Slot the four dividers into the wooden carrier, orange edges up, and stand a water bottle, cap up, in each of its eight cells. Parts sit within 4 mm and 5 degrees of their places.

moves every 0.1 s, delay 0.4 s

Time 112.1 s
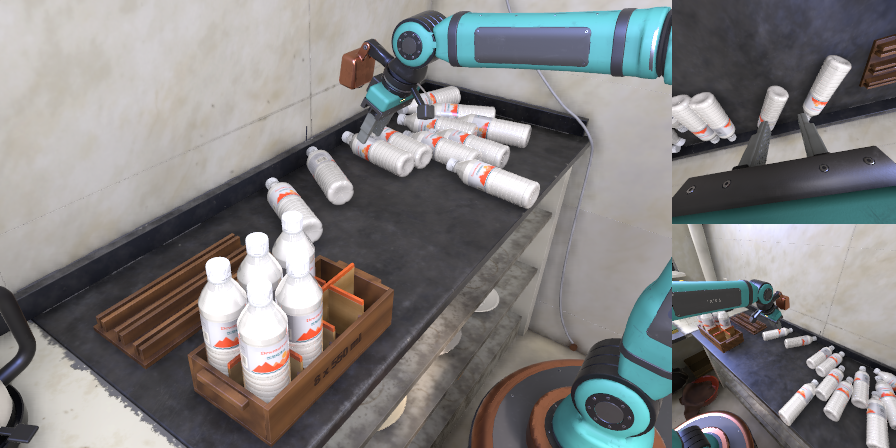C533 R518621511466590527436499423039

R532521582501503500500
R532521582502503500500
R532520582502503501500
R532520582502503500500
R532521581
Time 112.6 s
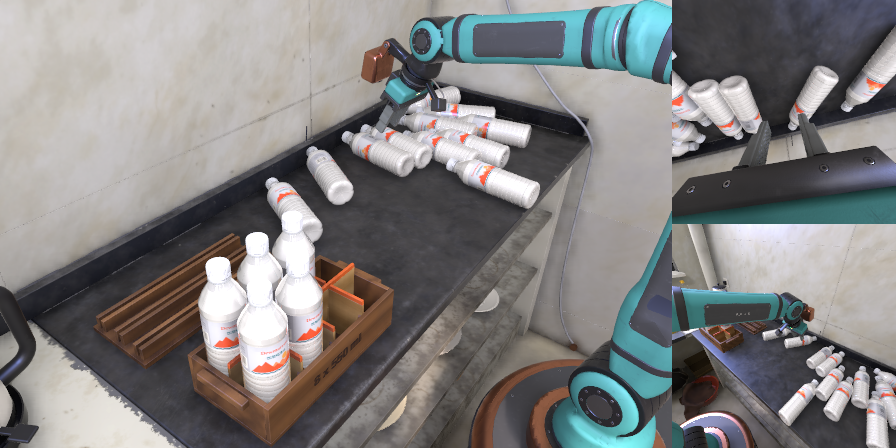C533 R529628541466589529434499425039

R532522581501503500500
R531526578
R530529574501502500500
R525528563
R520525550
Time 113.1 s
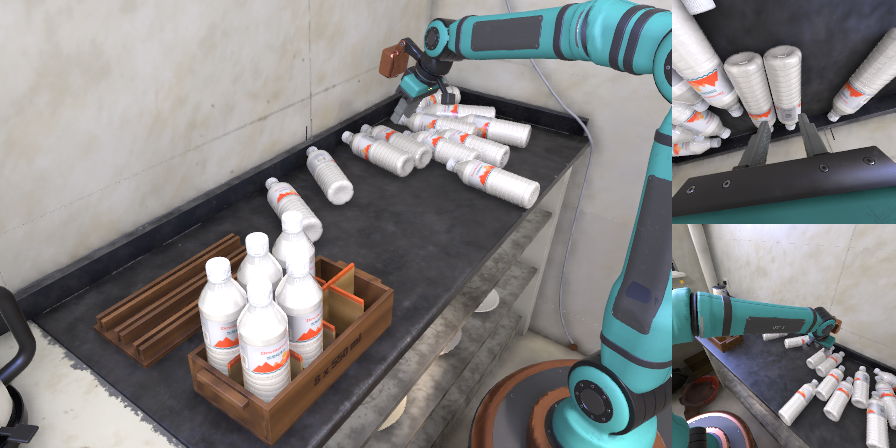C533 R541636571466589531431499427039

R513516532
hold
R504503506
hold
hold
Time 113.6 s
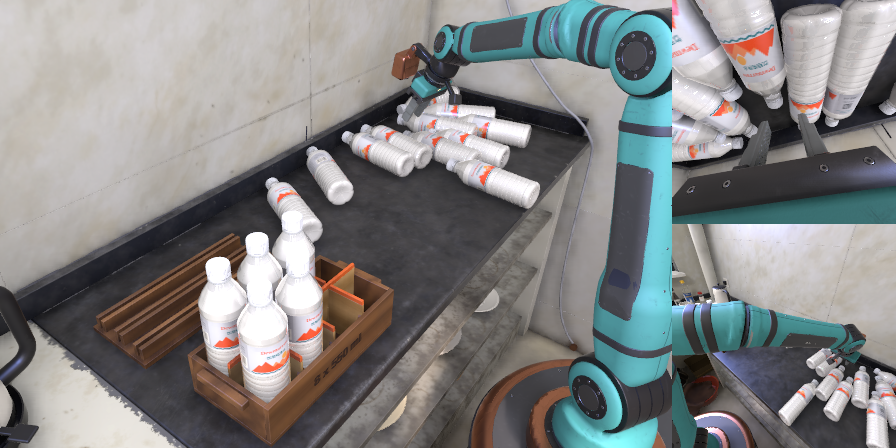C533 R551646596466589532430499429039

hold
hold
R500498499
R499498498
R499497498
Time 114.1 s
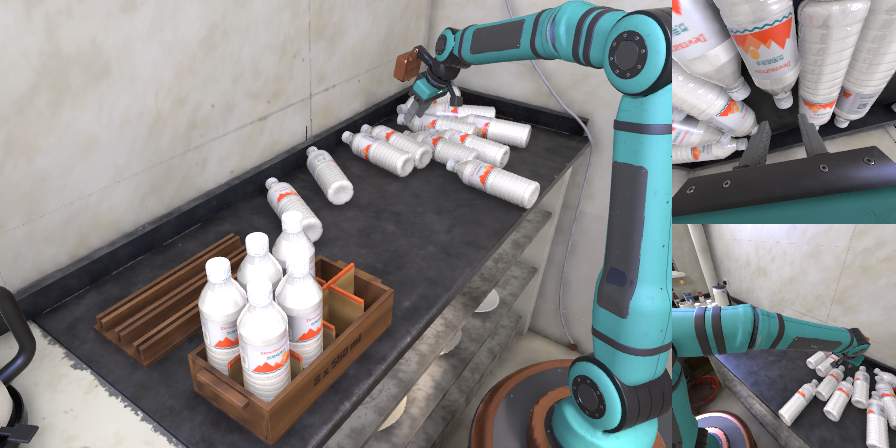C533 R552648599467588533430500429039

hold
hold
R500498498
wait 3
R500510500
R499523501
R497534502
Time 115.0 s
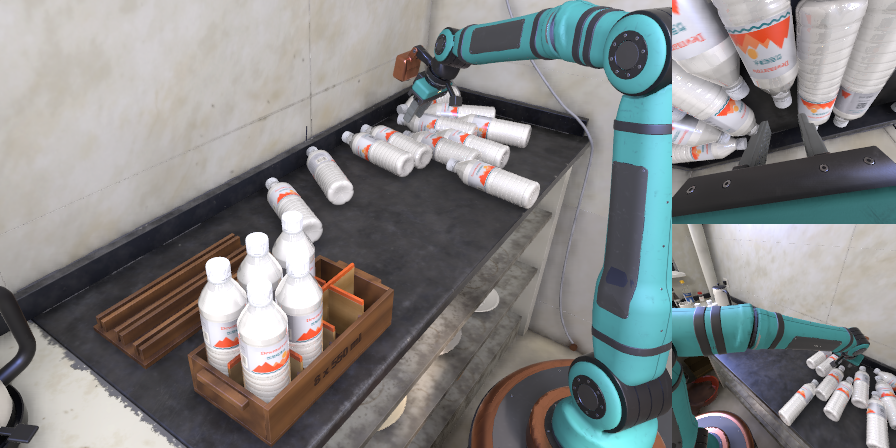C533 R552648598467588533430500429039

R496539503
R496536502
R497530502
R498519501
R498512500500501500500
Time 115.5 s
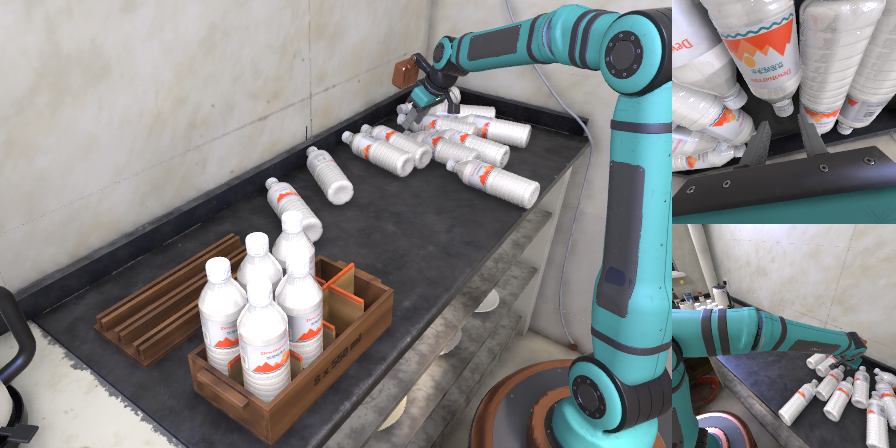C533 R551654599467588533430500429039

hold
R500500499
hold
R500499499500500500488
hold
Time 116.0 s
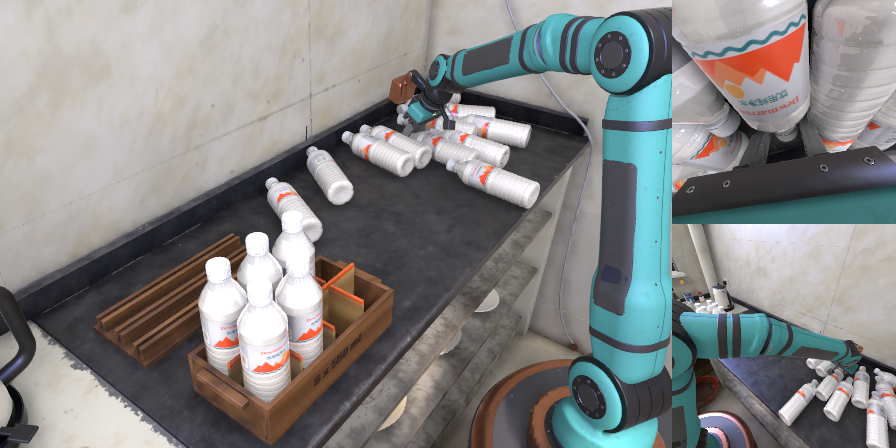C533 R550664600467588533429500429039

hold
hold
R501496499
R501482498
R503464497
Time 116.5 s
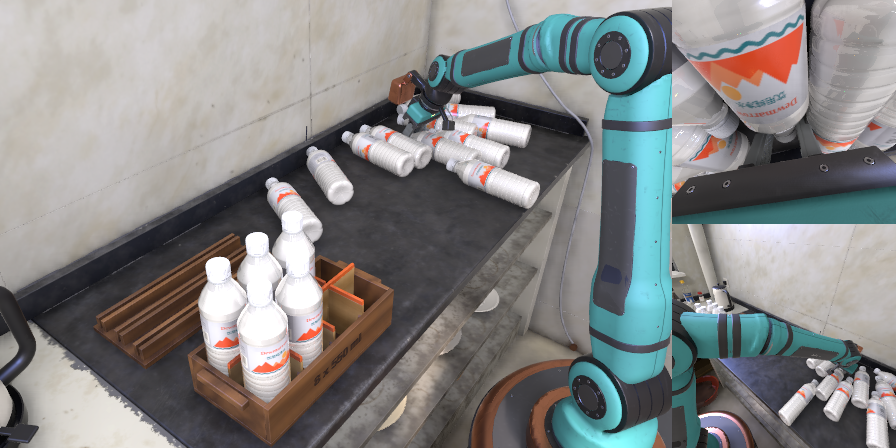C533 R550664600467588533429500429031

R506442494
R510430490
R516424484
R522423478
R529427471
R534432465
R541441459
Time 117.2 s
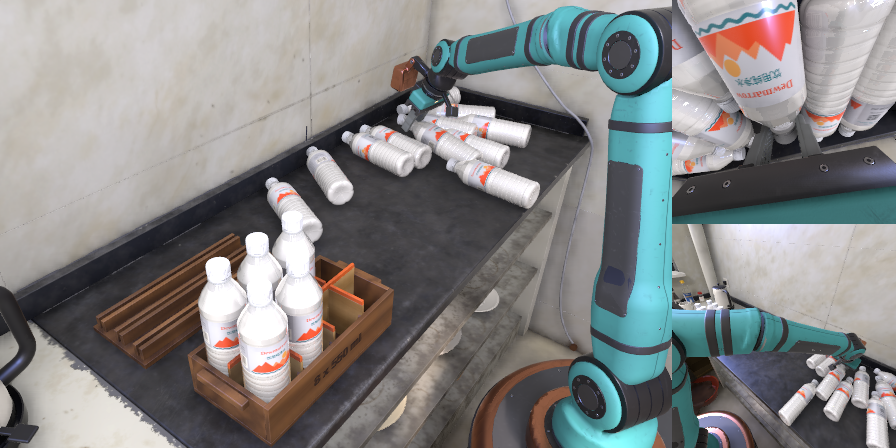C533 R551652599467588533429500429031

R546449454
R551461449
R553467447
R547464453
R536455461500500500470
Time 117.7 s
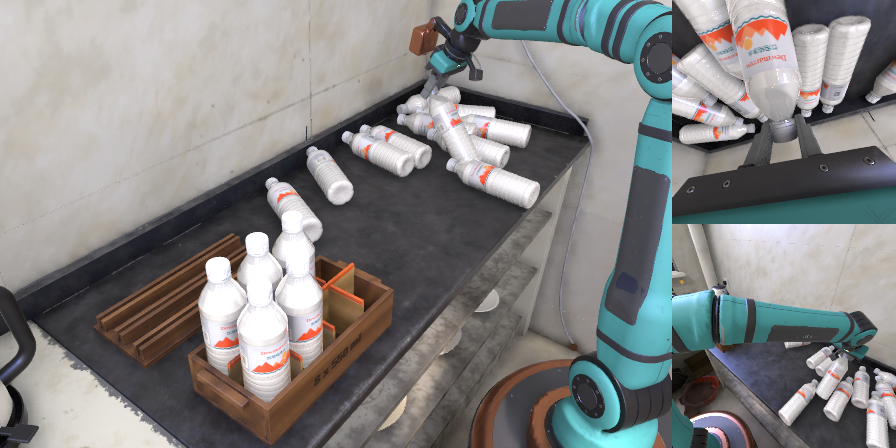C533 R561627589467588533429500429031

R520440470
R506432473500499500500
R491432466500497500500
R480440455500496500500
R472453442501496500500
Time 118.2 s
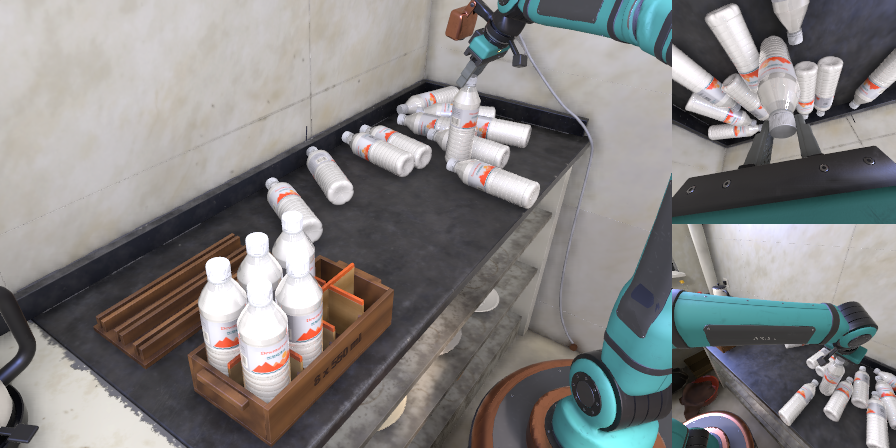C533 R578613572466588533429500429030

R467467434501496500500
R464479429501496500500
R463488427500495500500
R463494427
R463496426500496500500
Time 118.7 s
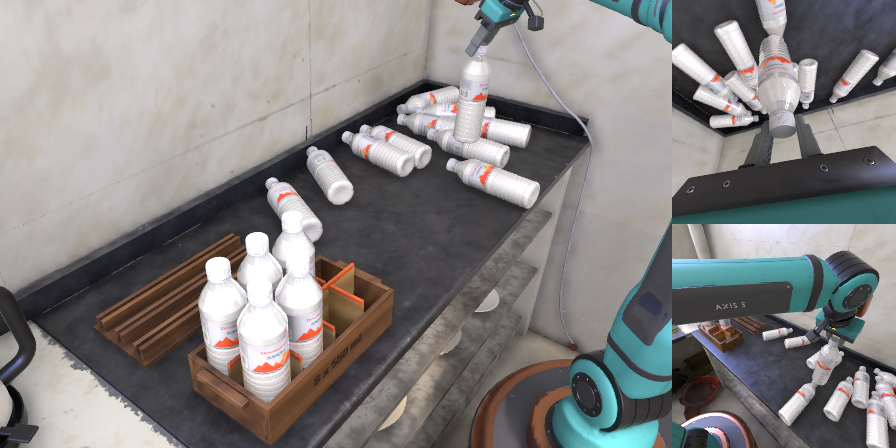C533 R576591559466588532431499427030

R463497426500496500500
R462497425500495501500
R462498425500495501500
R462497426500495501500
R462498426
